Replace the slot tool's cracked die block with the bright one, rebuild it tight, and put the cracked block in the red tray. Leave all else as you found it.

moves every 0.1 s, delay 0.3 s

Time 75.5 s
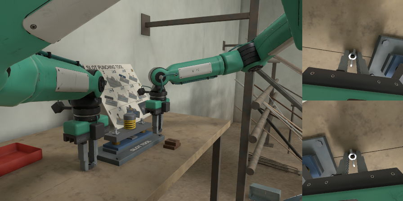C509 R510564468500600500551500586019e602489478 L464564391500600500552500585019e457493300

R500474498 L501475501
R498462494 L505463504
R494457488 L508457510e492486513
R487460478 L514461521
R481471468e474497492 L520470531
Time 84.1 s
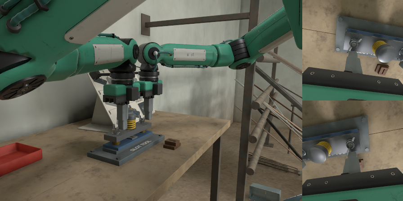C509 R500544439500600500551500586000e589486474 L482544409499600500552500585000e459492322

R500499528 L500499528
R510498522 L510498522
R512498515 L512498515
R512498513 L512498513
R512498512 L512498512
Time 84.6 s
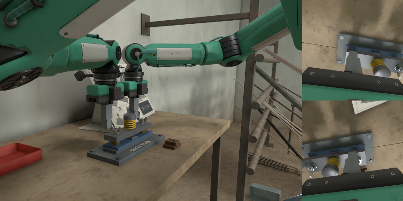C509 R489545446501600499551500586000e579484470 L472545416500600499552501586000e458489325

L511498511
hold
hold
hold
hold
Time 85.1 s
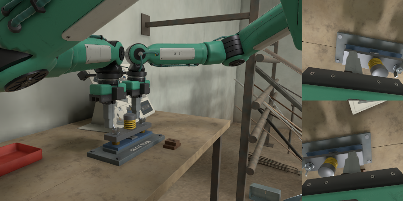C509 R490545447499600498550502586000e583484473 L472545417499600498552503586000e459490329

R504495502 L504495503
R499491496 L499490496
R500480496 L501479496
R506470503 L510469499
R518472517e512490511 L528472504e500494511
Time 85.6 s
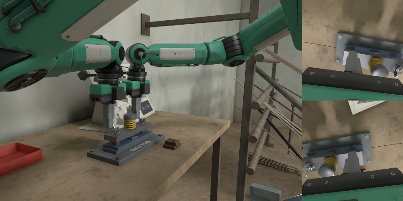C509 R490545447499600498551502586000e583484473 L472545417499600498552503585000e459490328

R528483529e525494516 L542485509e507500521
R531491537e531495517 L549495514
R531493540 L551499515
R532493539 L552499514
R531492536 L552500513
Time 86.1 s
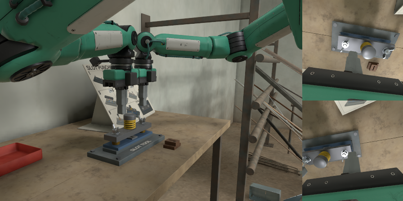C509 R498534455500600500551500586000e587480477 L484534420500600500552500585000e458487330

R526493529 L552504512
R519495521 L549510512
R510497511 L539524510
R503499504501500500500 L529536507e519515511
R500499499 L516537503
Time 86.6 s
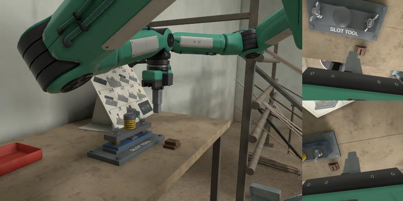C509 R512531474500600500551500586000e604476485 L511536428500600500552500586000e468493345

L506529500
L501516499
hold
L500500499
hold
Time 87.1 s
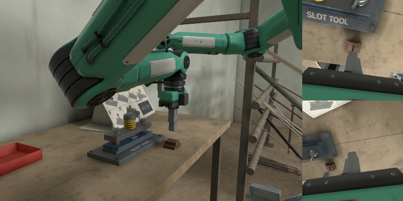C509 R513531476500600500551500586000e607475486 L522552431500600500552501586000e477500350

hold
hold
R499499498
L499499498
hold
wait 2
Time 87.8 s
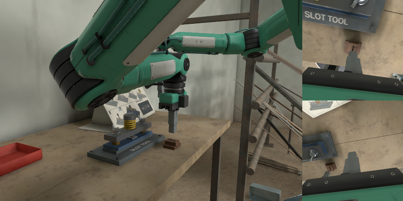C509 R513531476500600500551500586000e607475486 L522553431500600500552500585000e477501350

R500499498500500500540 L500501499500500500540
R500499498500500500540 L500504499500500500540
R500499498500500500540 L501506499500500500540
R501499499500500500540 L501506499500500500522
R501499499500500500540 L500509499
R500499499500500500540 L500513499
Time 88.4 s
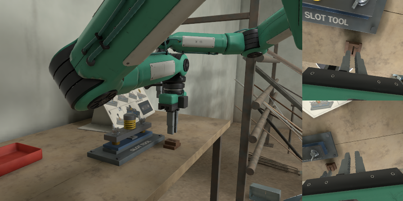C509 R513531476500600500551500586024e606475486 L521554431500600500552500585023e477501350

R500499499500500500529 L500514499
L500513499
L500508499
hold
L500499499
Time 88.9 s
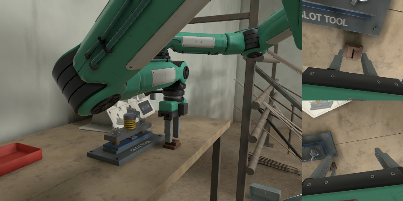C509 R513531476500600500551500586110e606475486 L521560431500600499552501586045e479503349

hold
L500499499501500500460
L500499499501500500460
L500499499500500500465
hold
L500497499
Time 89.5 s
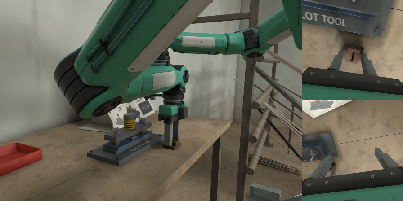C509 R513531476500600500551500586110e606475486 L521562431500600500552500585044e479504348

L500484499
R500498498 L499468498e491488505
L495455495e485482503
L487451490
L474457482
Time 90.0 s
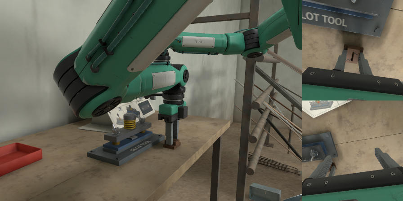C509 R513531476500600500551500586110e606475486 L521561431500600500552500585029e479504349

L463470475
L456485470
L452493470
L451498471e477488461
L450498474e479486462
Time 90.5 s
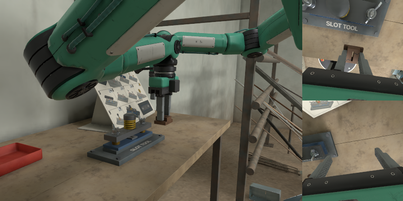C509 R513531476500600500551500586110e606475486 L511539424500600500552500585029e468495343

L447498477e482486465
L447499480e486488469
L447499484e489488475
L446498488e491488480
L445498491e492488485
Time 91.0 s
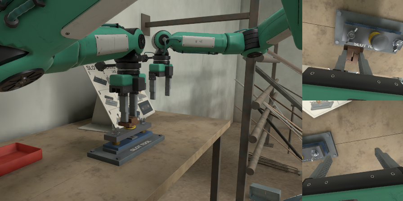C509 R513531476500600500551500586110e606475486 L488538411500600500552500585029e457489322

L445498492e493489490
L445498493e494489494
L444498493e495489497
L446498493
L446498493
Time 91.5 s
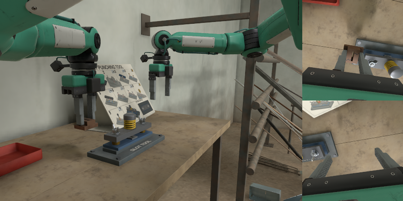C509 R513531475500600500551500586110e606475486 L456538404500600500552500585029e452483311

L446498494
L446501494
L451511494
L459523495
L476529497
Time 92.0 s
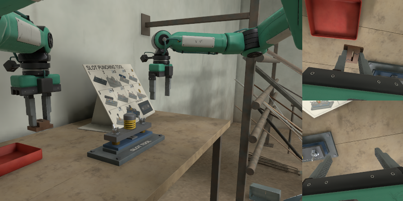C509 R513531475500600500551500586110e606475486 L429538400500600500552500585029e450478310

L491528499
L500517500
L502505500
hold
hold
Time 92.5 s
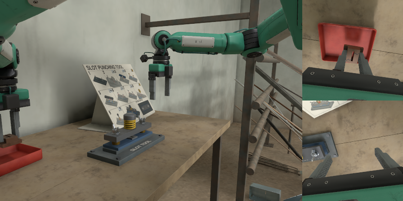C509 R513531475500600500551500586110e606475486 L408548398500600500552500586029e451480316

hold
hold
L502498500
L503498501
hold
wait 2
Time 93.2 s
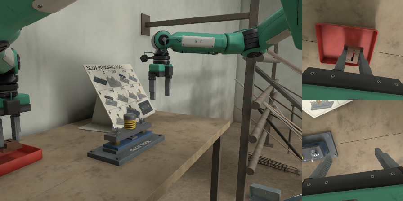C509 R513531475500600500551500586110e606475486 L408551398500600500552500586029e452481317

L501506499
L502513500e503504508
L502516500e503504510
L501513500
L501511499
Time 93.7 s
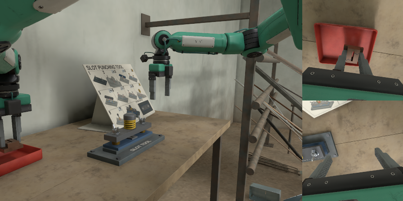C509 R513531475500600500551500586110e606475486 L408552398500600500552500586029e452482317

L501509499
L501504499
hold
hold
L501500500500500500518
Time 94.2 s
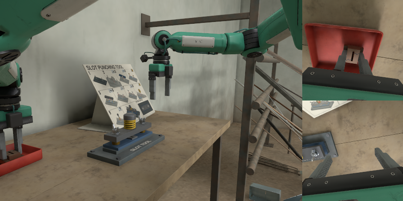C509 R513531475500600500551500586110e606475486 L409561398500600500552500586029e454484319

hold
hold
hold
L501492499
L501481499
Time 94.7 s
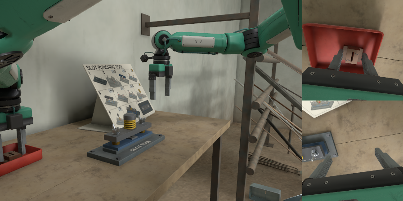C509 R513531475500600500551500586110e606475486 L409561399500600500552500586047e454484320

L502468501
L504458504
L508454510
L513456517e495483512
L514463520
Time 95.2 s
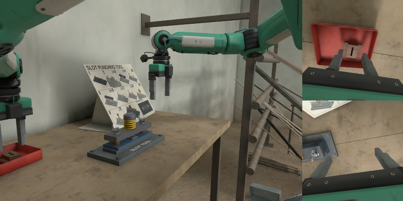C509 R513531475500600500551500586110e606475486 L409552399500600500552500586047e452482318

L512471517
L508483510
L504492504
hold
hold
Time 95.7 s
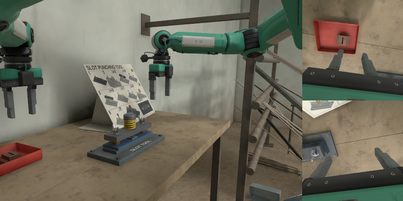C509 R513531476500600500551500586110e606475486 L414533408500600500552500586047e450474321

hold
hold
hold
hold
hold
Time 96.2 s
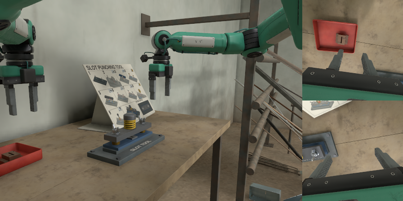C509 R513531475500600500551500586110e606475486 L414532408500600500552500586047e450474322

hold
hold
hold
hold
hold
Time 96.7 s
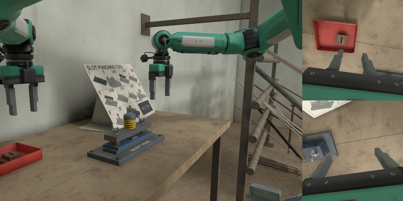C509 R513531475500600500551500586110e606475486 L414532408500600500552500586047e450474322

done
